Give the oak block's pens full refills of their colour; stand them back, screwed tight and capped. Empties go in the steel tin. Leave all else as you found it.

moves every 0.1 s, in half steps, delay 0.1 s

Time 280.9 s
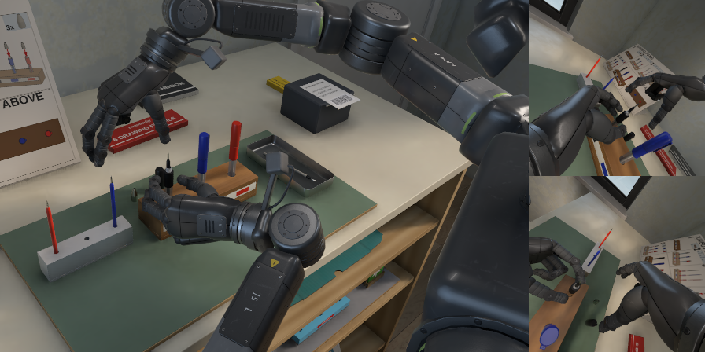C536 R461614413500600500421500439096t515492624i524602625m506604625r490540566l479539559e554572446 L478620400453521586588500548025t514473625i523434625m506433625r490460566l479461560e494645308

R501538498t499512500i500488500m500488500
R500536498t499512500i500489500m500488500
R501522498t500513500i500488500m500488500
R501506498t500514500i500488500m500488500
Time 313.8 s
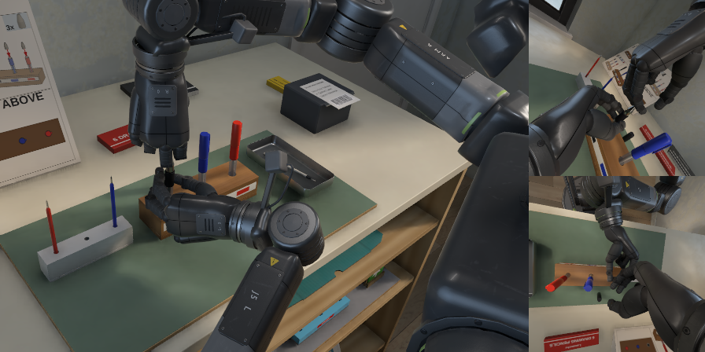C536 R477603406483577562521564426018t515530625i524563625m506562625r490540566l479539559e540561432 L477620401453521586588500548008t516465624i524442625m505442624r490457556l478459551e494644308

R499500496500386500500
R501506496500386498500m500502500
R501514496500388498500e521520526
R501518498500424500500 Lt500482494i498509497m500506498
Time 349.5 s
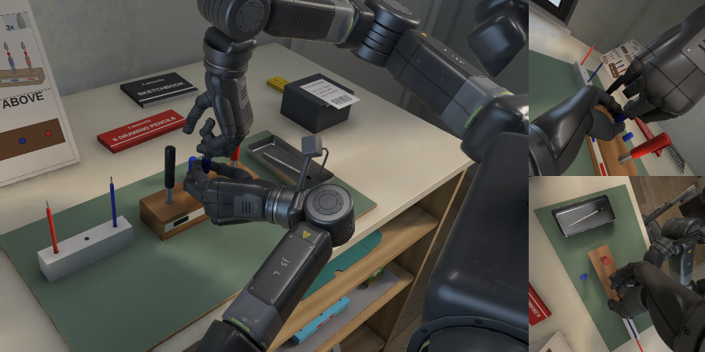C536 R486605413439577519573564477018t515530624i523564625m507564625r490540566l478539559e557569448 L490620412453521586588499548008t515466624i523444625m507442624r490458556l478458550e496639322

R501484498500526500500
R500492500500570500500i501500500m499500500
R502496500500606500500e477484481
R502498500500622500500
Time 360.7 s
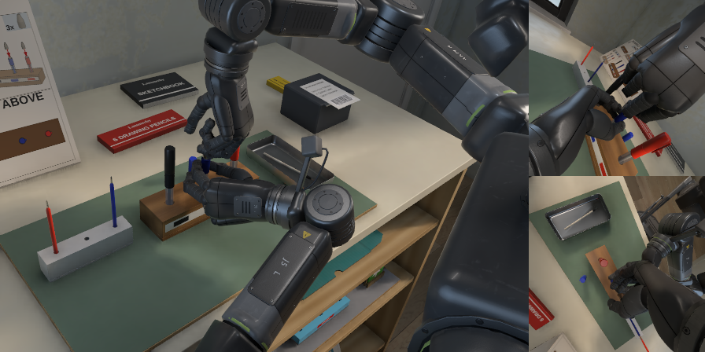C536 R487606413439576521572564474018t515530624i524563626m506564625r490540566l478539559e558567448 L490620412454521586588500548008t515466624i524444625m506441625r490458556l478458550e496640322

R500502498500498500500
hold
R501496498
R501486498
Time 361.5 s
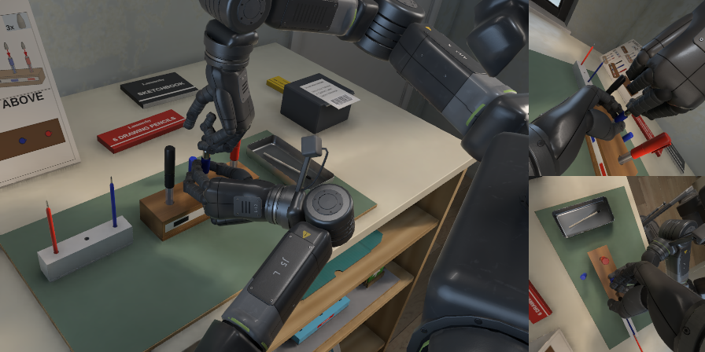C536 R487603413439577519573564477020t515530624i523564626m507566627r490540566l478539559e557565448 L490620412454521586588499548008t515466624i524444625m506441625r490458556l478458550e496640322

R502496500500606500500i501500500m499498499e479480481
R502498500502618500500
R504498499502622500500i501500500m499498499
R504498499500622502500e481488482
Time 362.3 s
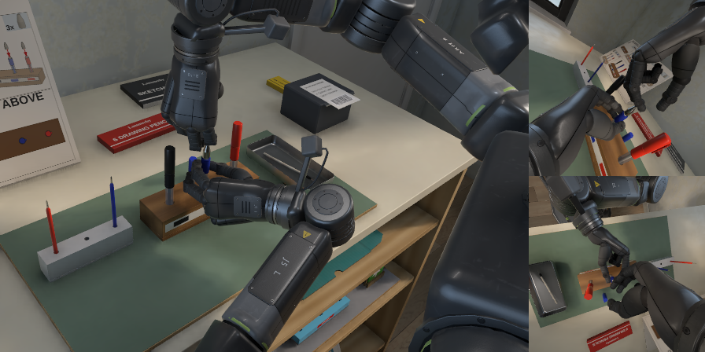C536 R491602416521577560475564427018t515530624i524564625m506564625r490540566l478539559e550559440 L490620412454521586588499548008t515465624i524444625m506441625r490458556l478458550e497639322

R505498497502622501500
R503498495502622501500e507492502
R503498495500620500500
R503498495500620500500
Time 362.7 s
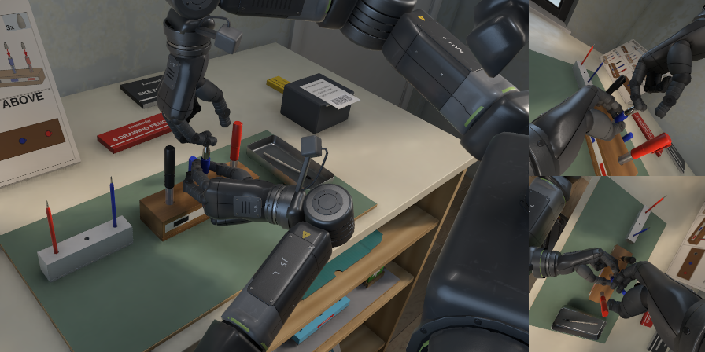C536 R493603414557576530432565465018t515530624i524564625m506564625r490540566l478539559e551558441 L490620412454521586588499548008t515466624i524444625m506441625r490458556l478458550e496639322

R502500493500622500500e524492515
R500498494502622501500
R500496494502622501500
R499498494500622500500e533488515 Le500502500
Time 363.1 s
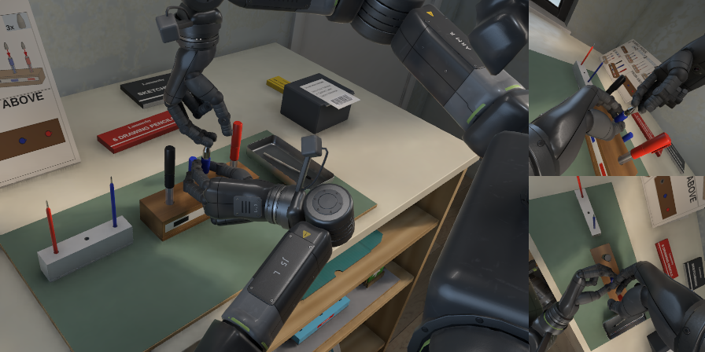C536 R493603412560576477429564527018t515530624i524564625m506564625r490540566l478539559e555556443 L490620412454521586588499548008t515466624i524444625m506441625r490458556l478458550e497639322

R499504494500620500500
R497510495500620500500
R499514494500596500500e523490509
R499514496500550500500
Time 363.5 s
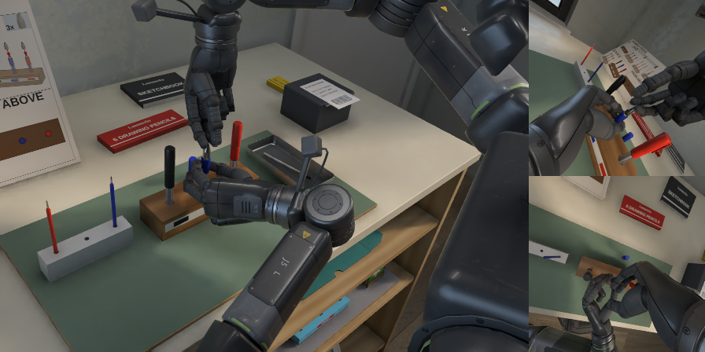C536 R491604409516576438480565574018t515530624i524564625m506564625r490540566l478539559e563554447 L490620412454521586588499548008t515466624i524444625m506441625r490458556l478458550e497639322

R500510498502490500500
R502506500502430500500
R502502500500392498500m501501501
R502500500500378498500m501502501e466516486
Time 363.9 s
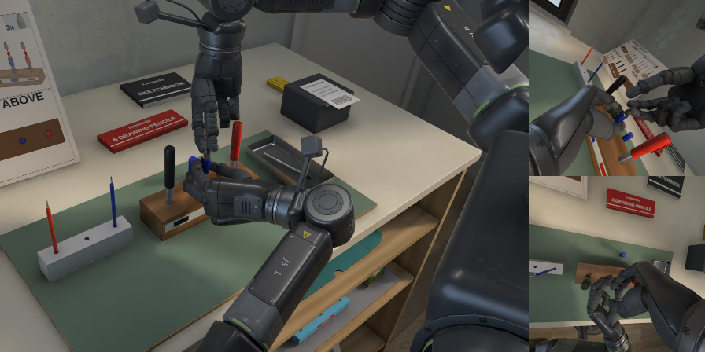C536 R491606409521577440475564573017t515530624i524562625m506562624r490540566l478539559e562555447 L490620412454521586588499548008t515466624i524444625m506441625r490458556l478458550e497639322

R502500500500376500500
R502500501500376500500m501503502
R502500501500376500500i500502501m501504502e471512485
R500500502500376500500
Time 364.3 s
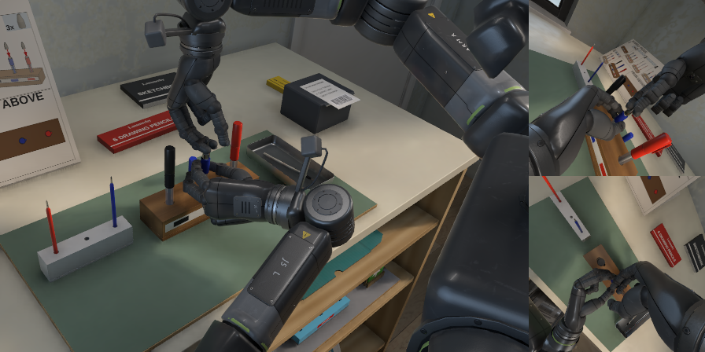C536 R493606411559577475429564529016t515530624i524562625m506561625r490540566l478539559e555558444 L490620412454521586588499548008t515466624i524444625m506441625r490458556l478458550e496640322

R500500500500376500500m500505501
R500502500500374500500i499502500e479512489
R498500500500374500500m500505501
R498500500501376498500e493506496
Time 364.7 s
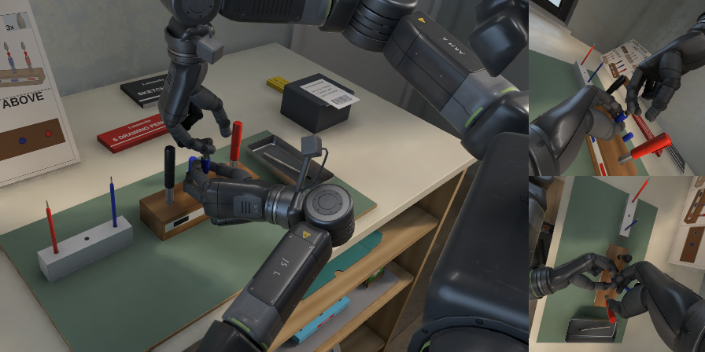C536 R493606414557577529431564465017t515530624i524563626m506562625r490540566l478539559e551560441 L490620412453521586588499548008t515466624i524444625m506441625r490458556l478458550e497639322

R498502500501378498500m501505501
R498500500500376500500m501505502
R498500499500376500500e511510512
R498502499500376500500m501505502
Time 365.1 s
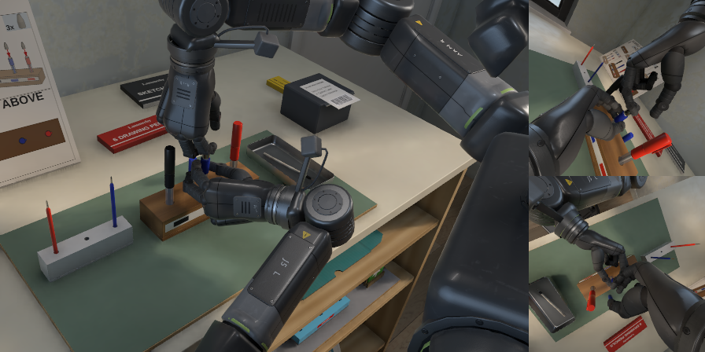C536 R491606415516577562481564426018t515530624i524564625m506563625r490540566l478539559e550562442 L490620412453521586588499548008t515466624i524444625m506441625r490458556l478458550e497640322

R497502497500376498500m501505502
R497502497500378498500e519514518
R497502497502378500500
R499502496502376500500
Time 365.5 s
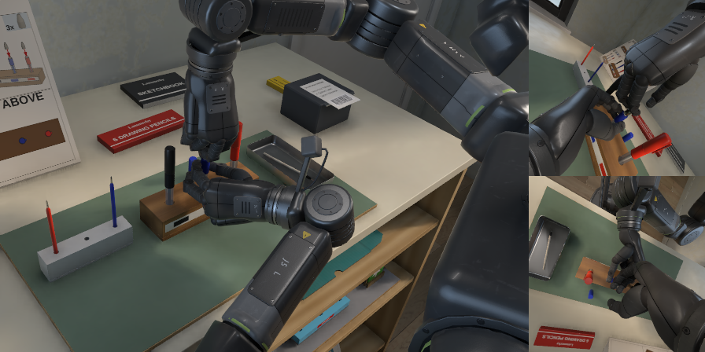C536 R488606415463577552544564437018t515530624i524564625m506563625r490540566l478539559e554564445 L490620412453521586588499548008t515465624i524444625m506441625r490458556l478458550e497640322

R499502496501402498500
R499502496500446498500i499500501
hold
Rm501505501
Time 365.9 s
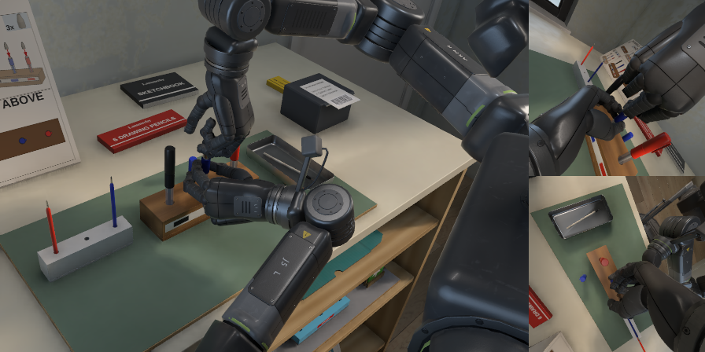C536 R487606413439577520573564476018t515530624i524564626m506563625r490540566l478539559e557567448 L490620412454521586588499548008t515465624i524444625m506441625r490458556l478458550e496640322

Ri499501500
hold
R500492498e501488498
R500482498e501486498
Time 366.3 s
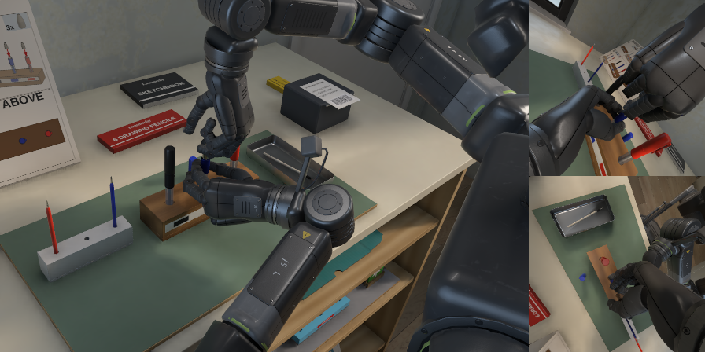C536 R487606413439577519573564477018t515530624i524563626m506564625r490540566l478539559e558566448 L490620412454521586588499548008t515465624i524444625m506441625r490458556l478458550e497640322

R500476498
R501478498500508500500i499499499m501501501
R501482498496546493500i500499499m501499500
R502492500492588484500m500497499
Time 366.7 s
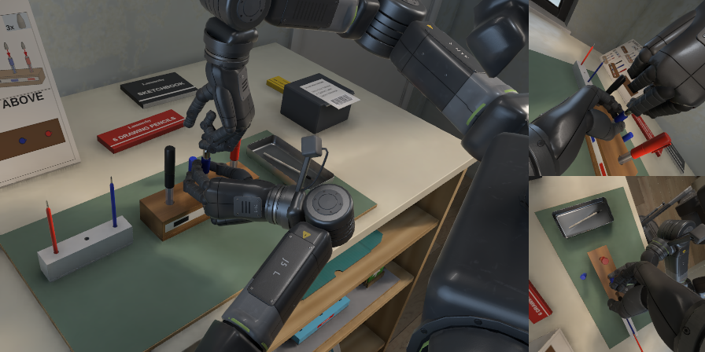C536 R487602413439577520573564475021t515530624i523564626m507568627r490540566l478539559e557564447 L490620412454521586588499548008t515466624i524444625m506441625r490458556l478458550e497640322

R500498500485612481500m499496499e472490478
R502500500482618484500i501500500
R504498501479620489500
R506502499478618493500e513506511
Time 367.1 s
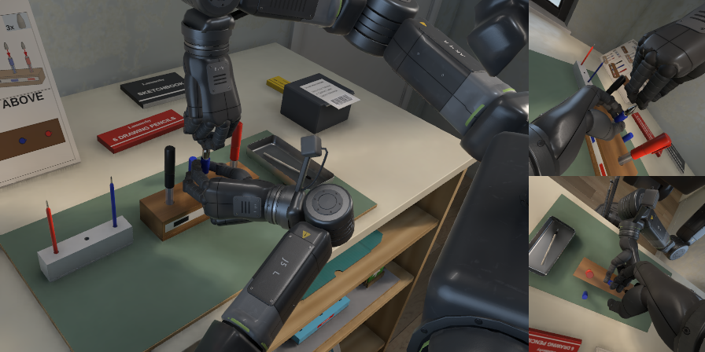C536 R488602415473586544544552427019t515530624i523564625m507564626r490540566l478539559e553563444 L490620412454521586588499548008t515466624i524444625m506441625r490458556l478458550e497639322

R506500499477618500500
R506500499476620504500e545504530
R503498497476618510500
R503498495479618514500e568496534
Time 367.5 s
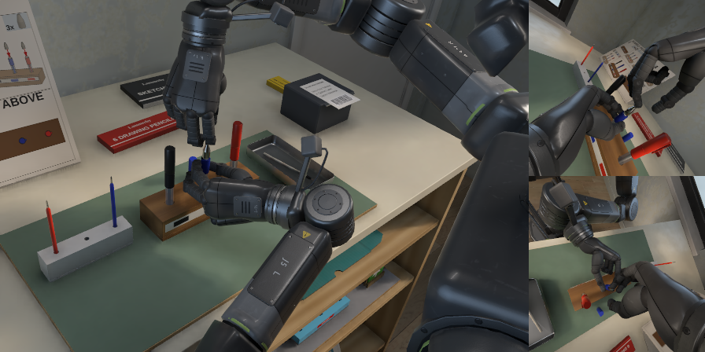C536 R490603415511593535473537411018t515530624i524564625m506564626r490540566l478539559e558564448 L490620412454521586588499548008t515466624i524444625m506441625r490458556l478458550e497640322

R503498495484616518500
R503498495486614520500
R500498494489610523500 Lt502482493
R500498494493606522500
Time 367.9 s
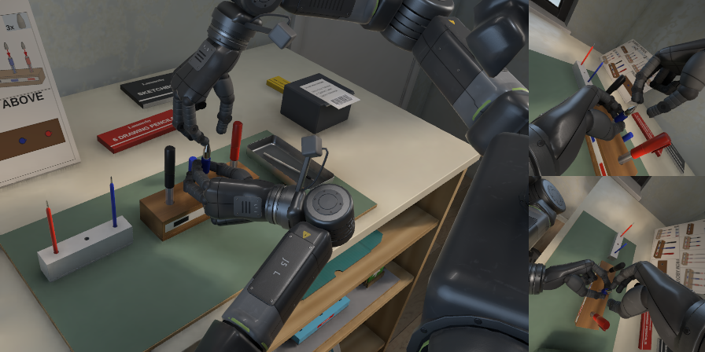C536 R491603413518598510412521457018t515530624i524564625m506564626r490540566l478539559e572562454 L490620412454521586588499548008t515466624i524444625m506441625r490458556l478458550e496640322

R500496494500604523500e513468495
R499496496503604522500
R499496494507606519500
R499500496504612509500
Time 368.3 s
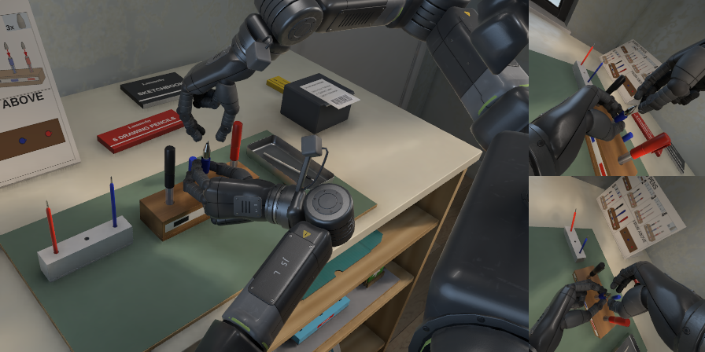C536 R491603413505600499404505528018t515530624i524564625m506564626r490540566l478539559e575557453 L490620412453521586588500548008t515465624i524444625m506441625r490458556l478458550e497639322

R497498497503618503500
R499498496502620500500e411456432
R501498496501620498500e422428410
R501496496501620498500e433410391
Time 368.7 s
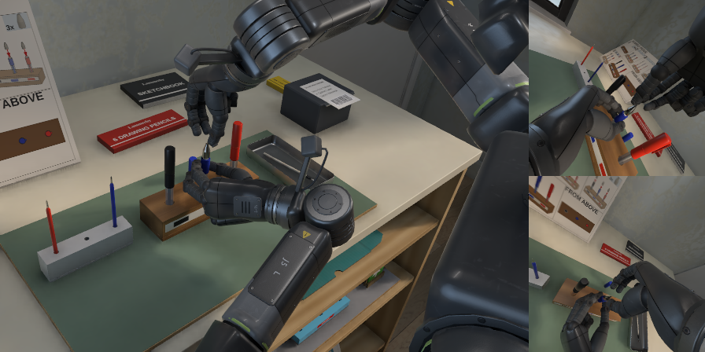C536 R490603412499600499453500588018t515530624i524564625m506564626r490540566l478539559e560550444 L490620412453521586588499548008t515465624i524444625m506441625r490458556l478458550e497639322

R501498498501620498500e440428391
R501508498502622500500e438476417
R501520498502602500500e442516451
R500530498500558500500
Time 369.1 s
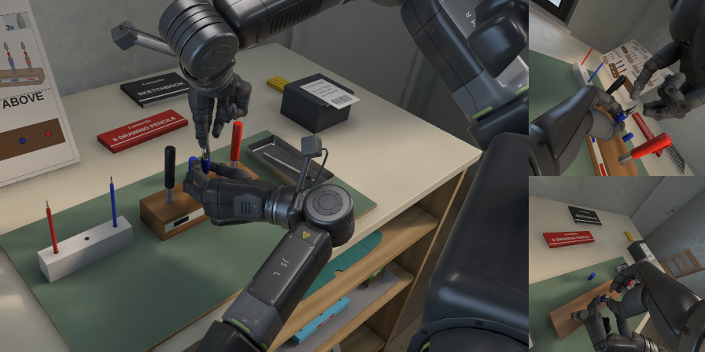C536 R490604412500600500535500594018t515530624i524564625m506564626r490540566l478539559e548537424 L490620412453521586588499548008t515465624i524444625m506441625r490458556l478458550e497640322

R501530498500520500500
R503520497
R501510498
hold
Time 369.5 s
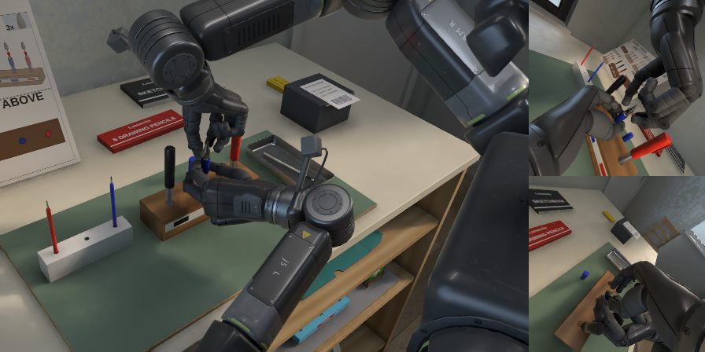C536 R490610412500600500559500581018t515530624i524564625m506564626r490540566l478539559e543541422 L490620412454521586588499548008t515465624i524444625m506441625r490458556l478458550e497640322

hold
hold
Rt500504500i500496500m500494499
Rt500505500
Ri500496500m500494500
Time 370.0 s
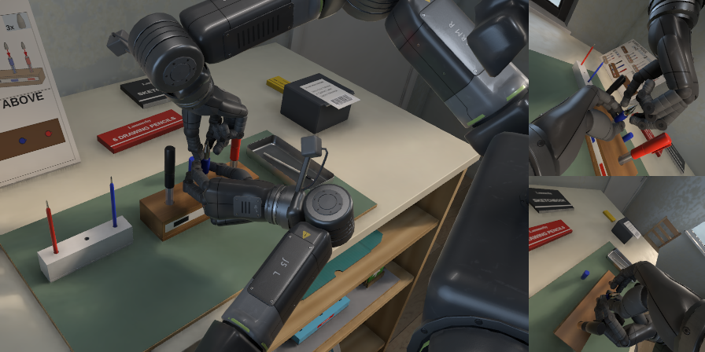C536 R490611412500600500558500581017t515531624i524563625m506563626r490540566l478539559e543541422 L490620412454521586588499548008t515465624i524444625m506441625r490458556l478458550e497640322

Rt500505500i500496500m500495500
Rt500501500i500496500m500495500
Rt500499500i500495500m500495500
Ri500495500m500500499
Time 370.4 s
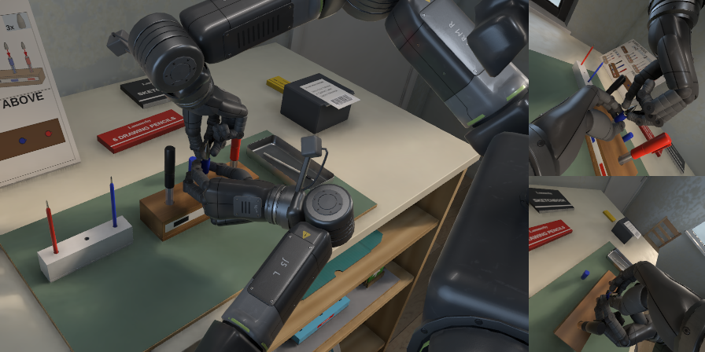C536 R490611412500600500558500581007t515535625i524557625m507556626r490540566l478539559e543541422 L490620412454521586588499548008t515465624i524444625m506441625r490458556l478458550e497640322

Ri500495500m500501499
Rt500504499i499500500m500498499
R501498498500494500500t500508498i499499499m500495499r500501498l501500499
R501498498500458500500t500507498r500500497l501500497
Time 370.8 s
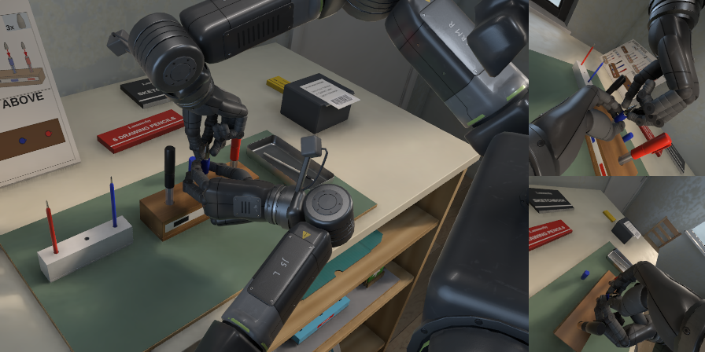C536 R490611412500600500558500581006t515533625i524553626m507556625r490540566l478539559e543541422 L490620412454521586588499548008t515465624i524444625m506441625r490458556l478458550e497640322

R501496498500420500500t500507498i499497498
R504496499500398500500t500508498m499495498r500500497e550478537
R502496500500394500500t500509497i499496498r500500497l500500498
R502496500500392500500t500510497i499495499l501500498
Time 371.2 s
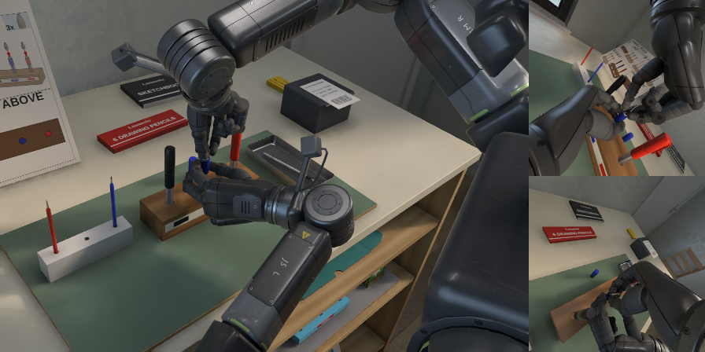C536 R490611412500600500516500599004t515535624i523554625m507553625r490540563l479539557e549538427 L490620412454521586588499548008t515465624i524444625m506441625r490458556l478458550e497639322

R501498498500394500500t500511496i499494498m500496498r500500497l501501498e573506562
R502498500500394500500l501501498
R501496498500394500500r500501497l500500498e583526566
R501496498498394500500l500500498
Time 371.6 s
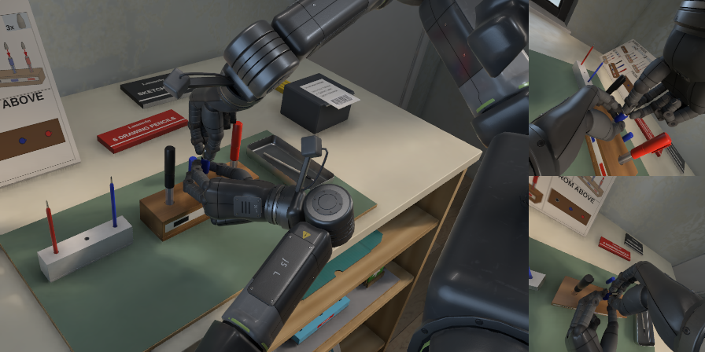C536 R490611412501600500443500582002t515536624i524554625m506552625r490540560l479540554e563539439 L490620412454521586588499548008t515465624i524444625m506441625r490458556l478458550e496640322

R501498498498394500500e580540556
R500498500498400500500
R500498500498408500500t500510497r500501499l500501499
R500498498498412500500
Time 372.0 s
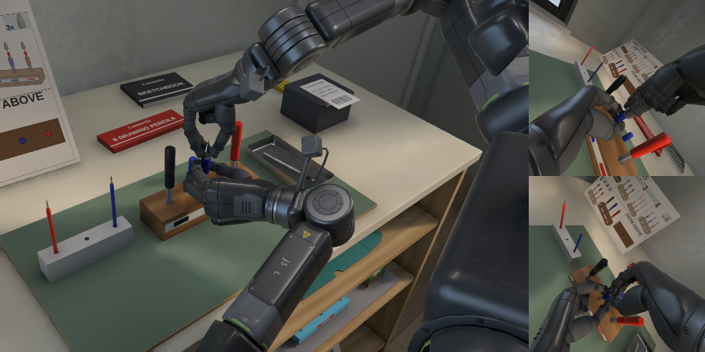C536 R490611412501600500403501523002t516536624i524555625m506552625r490541558l479540552e578547450 L490620412454521586588500548008t515465624i524444625m506441625r490458556l478458550e497640322

R500498498498416500500
R500498498498416500500r499501499l500501499e498578525 Le500500500
R500498498500412500500e477600522
R502498500500406500500 Lt502483494
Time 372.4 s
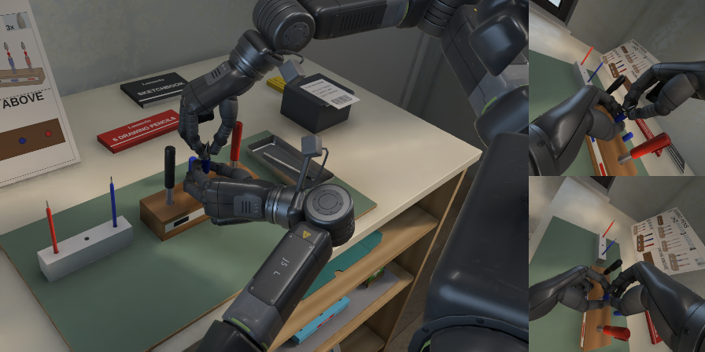C536 R490610412500600500407500464002t516536624i524555625m506552625r490542557l478541551e582559456 L490620412454521586588499548008t515465624i524444625m506441625r490458556l478458550e496639322

R501498498500400500500
R499496496500394500500
R499498496500392500500
R500498498500392500500e410516463
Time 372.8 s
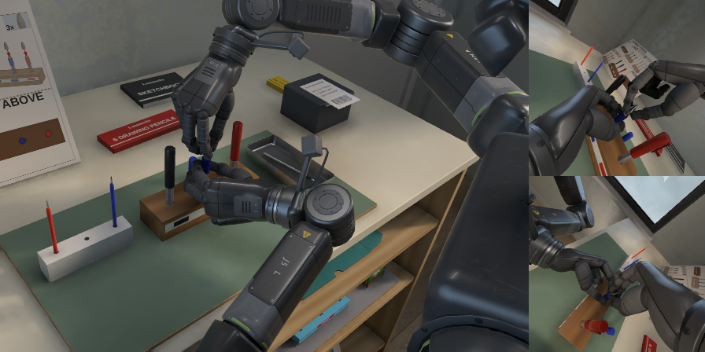C536 R490610413500600500451500413002t515537624i524555625m506552625r490542556l478542551e572572456 L490620412454521586588500548008t515465624i524444625m506441625r490458556l478458550e496640322

R501498498500392500500e408500453
R501498498502394500500e410490446
R501498498501426498500t499507498i498494498r500501499
R501496498501466498500t499506498i499495498
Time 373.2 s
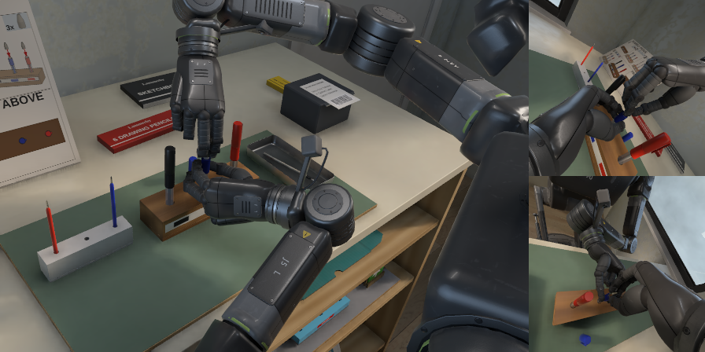C536 R490610413499600500524500403002t515537624i524555625m506552625r490542556l478542551e554573447 L490620412453521586588499548008t515465624i524444625m506441625r490458556l478458550e497640322

R502492500
R502490500
Ri499496499
Rt501507498r500500501l500500501
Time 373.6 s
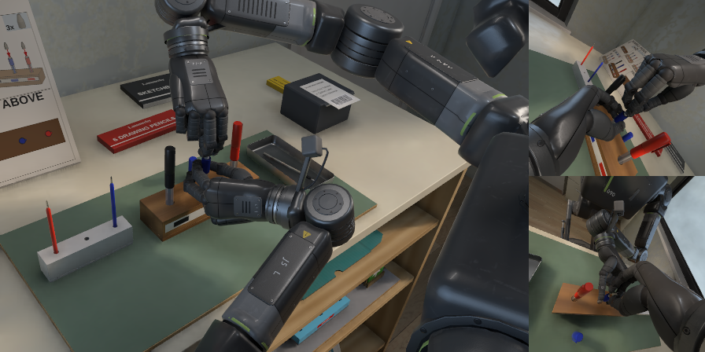C536 R490609413501600500538500408002t514536624i524554625m506552625r490543556l478542551e551573444 L490620412453521586588500548008t515465624i524444625m506441625r490458556l478458550e497640322

hold
hold
hold
hold
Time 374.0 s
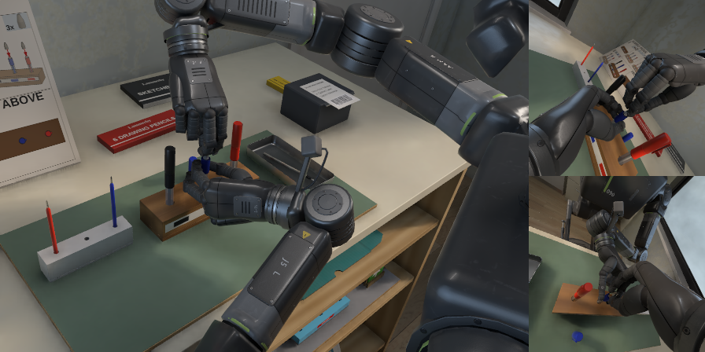C536 R490609413501600500538500408002t514536624i524554625m506552625r490543557l478542551e551573444 L490620412453521586588499548008t515465624i524444625m506441625r490458556l478458550e496640322

hold
R501480498500510500500 Lt501490497i499506498m500505498
R501462498500520500500t501505499i499498499m500498499 Lt500498500i500501500m500501500
R498450500500532502500t501504499r500500501l501499501 Lt500501500i500499500m500499500
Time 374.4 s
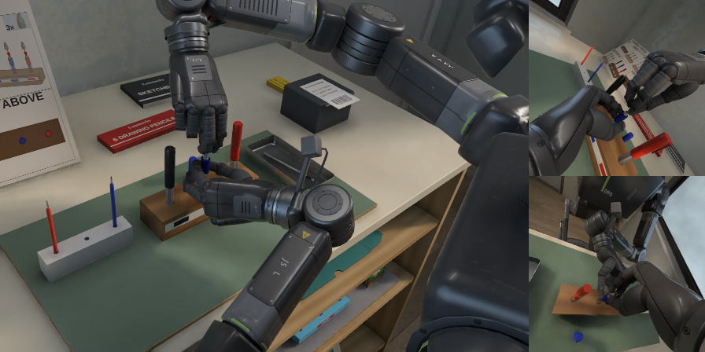C536 R490607413501600500534500406002t514536624i524554625m506552625r490543557l478542551e551572445 L490620412454521586588499548009t515466624i524444625m507441625r490458556l478458550e496640322

R493452504500542502500r500499502l501499502e521474511 Lt500501500i500498500m500498500
R478468512500556500500t500503499i499497499m500499499e526478512 Lt500501500i500498500m500498500
R466486521500572500500r500499502e529486515 Lt500502500i500497500m500497500
R457498527500582500500l500500501e533494518 Lt500506500i500492500m500494500r500501502l500501502
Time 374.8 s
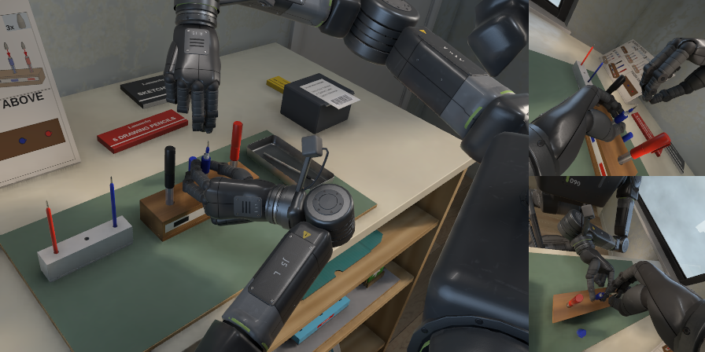C536 R487600415500600500501500400003t515535624i524555625m506552625r490542559l478541553e556567447 L490620412454521586588500548013t515468624i524441626m507439625r490458556l478458550e497640322

R455498528500586502500t500504499e533492518 Lr500501504l500502505
R455500528500590502500t500505499e537490517 Lt500503500r500503505l500501504
R455504528500588502500i499497499e530486513 Lr500501506l501501506
R464532521500572502500e526498512
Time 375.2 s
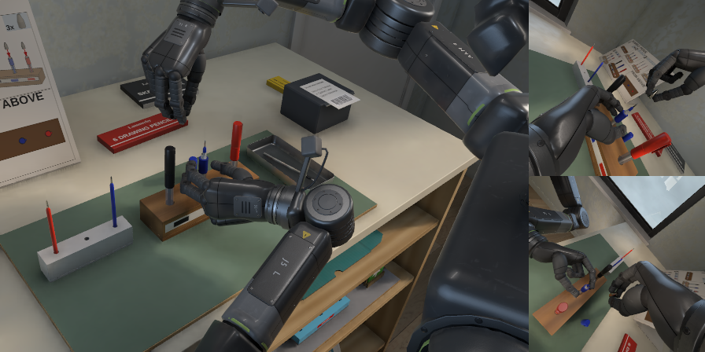C536 R477600421501600500444500417003t515535624i524555625m507552624r490541560l478541554e562566450 L490620412454521586588500548025t515473624i524434626m507433625r490460560l478460555e497640322

R475568515500552502500e517516512 Lr500499503l501501504
R487594507500528502500e509534512 Lr500500502
R496604501e502544510 Lr500500502
R501606498e500548508
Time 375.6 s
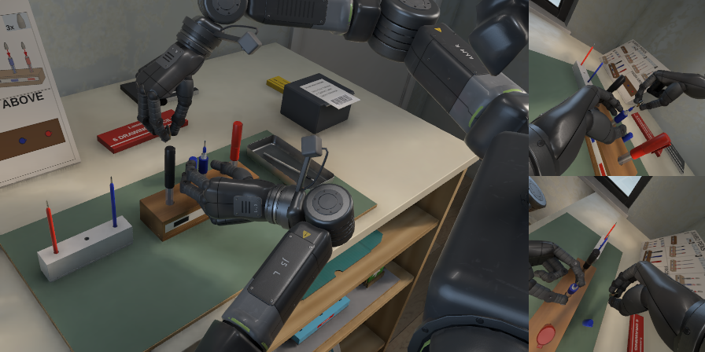C536 R473614424500600500421500439003t515535624i524555625m507552624r490541560l478541554e566567453 L490620412454521586588500548025t515473624i524433626m507433625r490460565l479461559e497639322

R501596498t500504499e497544505
R501578498
R501556498
R501536498r500500501l501499501
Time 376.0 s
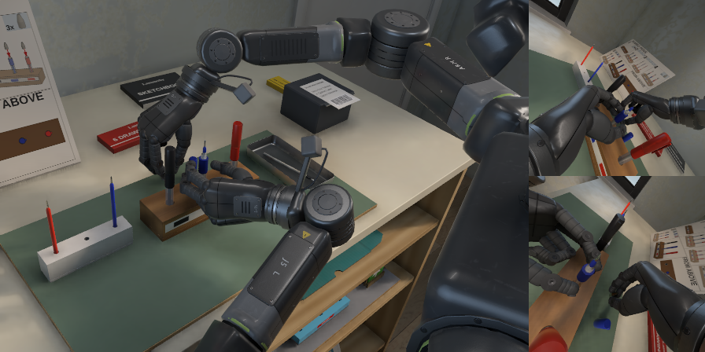C536 R473633424500600500421500439004t515535624i524555625m507552624r490541560l478541554e566576454 L490620412454521586588500548025t515473624i524433626m507433625r490460566l479461559e496640322

R501522498
hold
hold
hold
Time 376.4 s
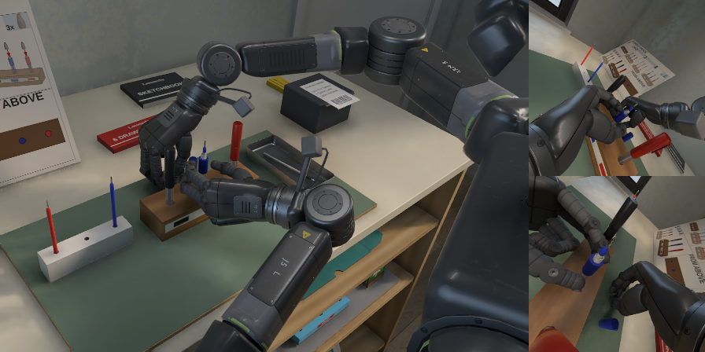C536 R473637424500600500421500439004t515535624i524555625m507552624r490541561l479540555e566579454 L490620412454521586588500548025t515473624i524433626m507433625r490460566l479461559e496640322

Rt500502500i500499500m500499500
Rt500501500i500499500m500499500
Rt500499500i500501500m500501500
Rt500498500i500502500m500502500
Rt500498500i500503500m500503500
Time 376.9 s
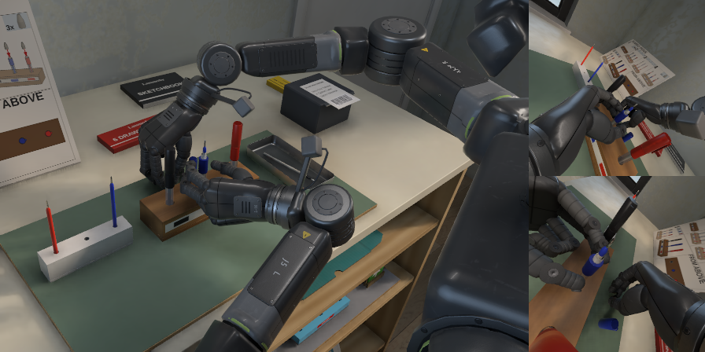C536 R473637424500600500421500439005t515534625i524555626m507553625r490541561l479540555e566579454 L490620412454521586588500548025t515473624i524433626m507433625r490460566l479461559e496640322

R501496498500502500500t500497500i500503500m500504500
R501488498t500497500i500505500m500507500r500500502l500500502
R501476498t500499500l500499502
R499466496m500505501l500499503
